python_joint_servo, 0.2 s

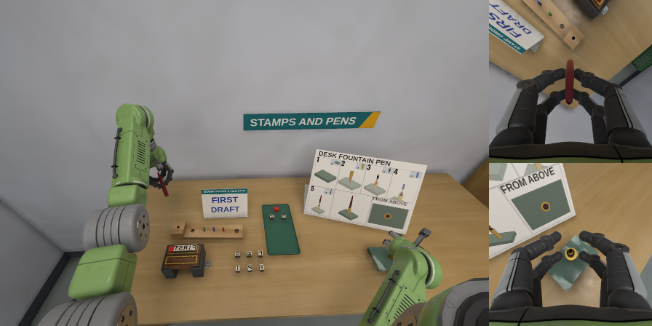R joints 56 -33 58 78 19 -61 103, 379 -612 116, 47 -61 -64, -80 -60 -1, 27, tips 18 -21 147, 18 22 147, -18 22 147, -18 -22 147. L joints 2 47 33 35 116 153 56, 671 212 262, 0 0 -100, -53 85 0, 8, tips 18 11 146, 18 -14 146, -18 -6 146, -18 4 146. Torso joints 791. Base. Camera 118 -14 796, 75 -11 -66, -15 -99 0
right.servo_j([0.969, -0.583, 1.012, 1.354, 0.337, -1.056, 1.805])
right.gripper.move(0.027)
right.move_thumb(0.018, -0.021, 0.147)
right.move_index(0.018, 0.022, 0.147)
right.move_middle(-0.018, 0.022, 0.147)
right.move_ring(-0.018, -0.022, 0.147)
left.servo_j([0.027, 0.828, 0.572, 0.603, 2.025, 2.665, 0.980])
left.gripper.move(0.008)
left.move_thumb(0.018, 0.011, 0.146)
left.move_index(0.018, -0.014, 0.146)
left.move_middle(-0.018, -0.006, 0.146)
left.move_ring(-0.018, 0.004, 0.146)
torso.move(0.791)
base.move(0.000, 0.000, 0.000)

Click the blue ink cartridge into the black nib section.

right.servo_j([0.959, -0.613, 1.089, 1.373, 0.434, -1.254, 1.690])
right.move_middle(-0.018, 0.021, 0.147)
right.move_ring(-0.018, -0.022, 0.146)
left.servo_j([0.027, 0.829, 0.570, 0.604, 2.026, 2.664, 0.981])
left.gripper.move(0.000)
left.move_thumb(0.018, -0.001, 0.141)
left.move_index(0.018, 0.003, 0.138)
left.move_middle(-0.018, 0.010, 0.137)
left.move_ring(-0.018, -0.013, 0.137)
